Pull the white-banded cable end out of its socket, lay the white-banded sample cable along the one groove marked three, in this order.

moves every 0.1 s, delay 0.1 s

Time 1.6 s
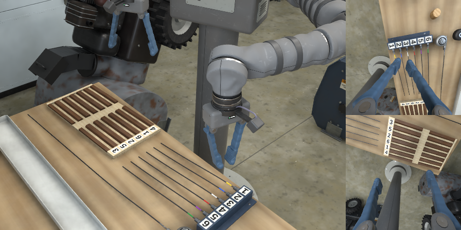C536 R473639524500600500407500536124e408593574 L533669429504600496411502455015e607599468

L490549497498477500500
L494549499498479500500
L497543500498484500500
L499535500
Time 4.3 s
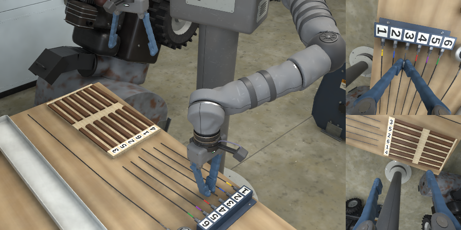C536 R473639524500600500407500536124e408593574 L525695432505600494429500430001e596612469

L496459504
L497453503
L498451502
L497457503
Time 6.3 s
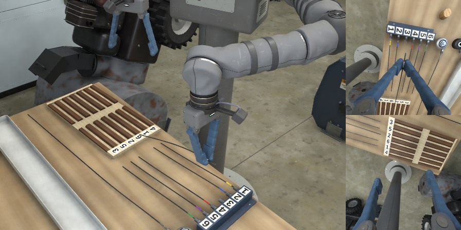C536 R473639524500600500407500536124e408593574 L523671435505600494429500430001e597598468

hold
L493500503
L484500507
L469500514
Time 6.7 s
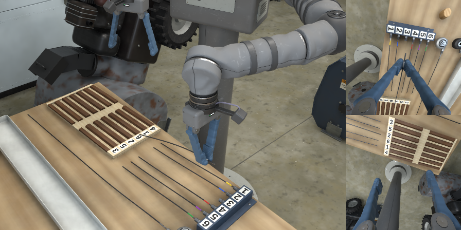C536 R473639524500600500407500536124e408593574 L522671435505600495429500430001e597598468

L458500520
L448500525
L443500529
L441500531
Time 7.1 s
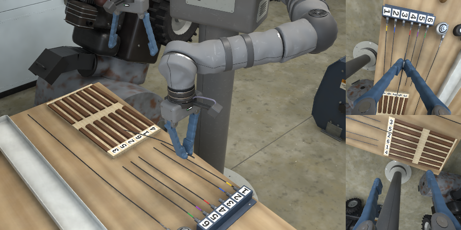C536 R473639524500600500407500536124e408593574 L508671442506600495429500430001e586598468

L441500532
L442500534
L443499535
L444499537e448503519
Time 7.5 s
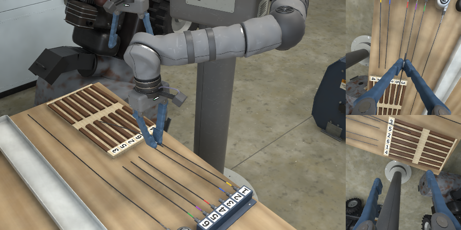C536 R473639524500600500407500536124e408593574 L488671453506600495429501430001e568597471

L444499538
L445500540
L447501541
L449501544
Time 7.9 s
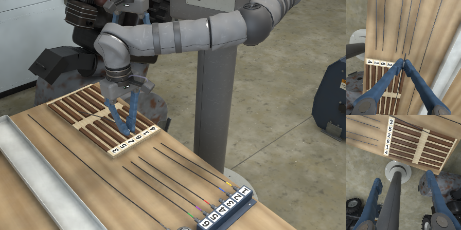C536 R473639524500600500407500536124e408593574 L470670466506600495429501430001e551598479

L452502544
L457508542
L464517536
L474527526
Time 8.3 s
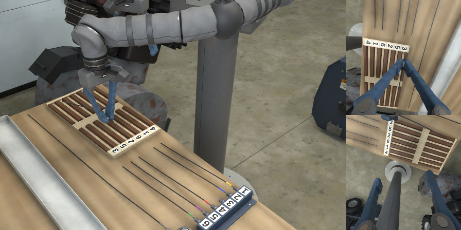C536 R473639524500600500407500536124e408593574 L454672480506600495429501430001e535599489

L483534516
L492538508
L496539503
L499535501
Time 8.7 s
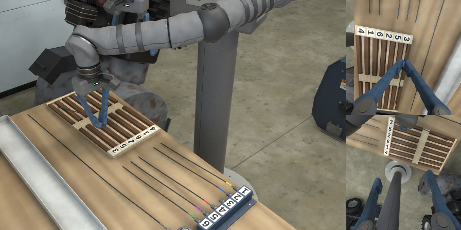C536 R473639524500600500407500536124e408593574 L449683486506600495429501430001e527605497

L500530500
L500523500
L500518500
L500511500
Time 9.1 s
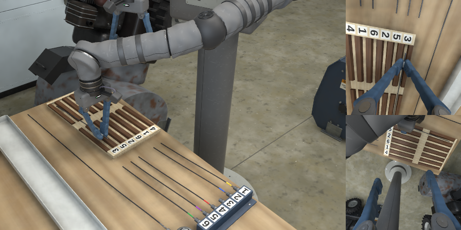C536 R473639524500600500407500536124e408593574 L449693486506600495429500430001e526611500

hold
hold
hold
hold
L500500500500500500510
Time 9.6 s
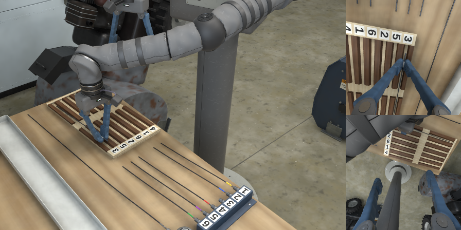C536 R473639524500600500407500536124e408593574 L449695486505600495429500430001e526613500

L500500500500500500503
L500500500500500500508
hold
hold
hold
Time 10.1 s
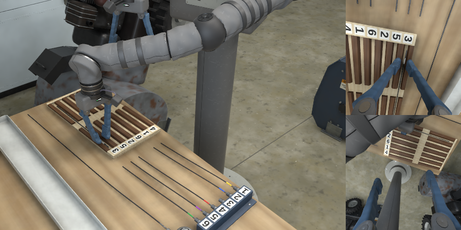C536 R473639524500600500407500536124e408593574 L449695486505600495429500430014e526613500

L500497500
L500490500
L501479499500500500523
L503466498
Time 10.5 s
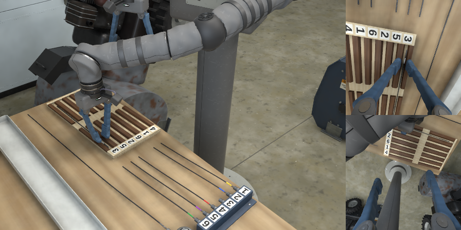C536 R473639524500600500407500536124e408593574 L449693486505600494429500430019e526613500

L506455497500500500536
L511447494
L514445493500500499527
L517448492e517465481
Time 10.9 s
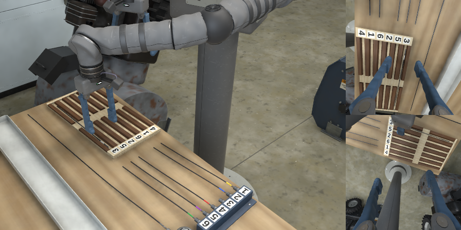C536 R473639524500600500407500536124e408593574 L451678484505600494429499430071e530605495

L516456492e515467485
L514467494e513471489
L510479495e508480493
hold
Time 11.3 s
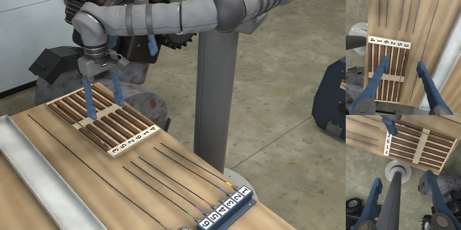C536 R473639524500600500407500536124e408593574 L456664482505600494429499430080e535594489

hold
L500499500
hold
hold
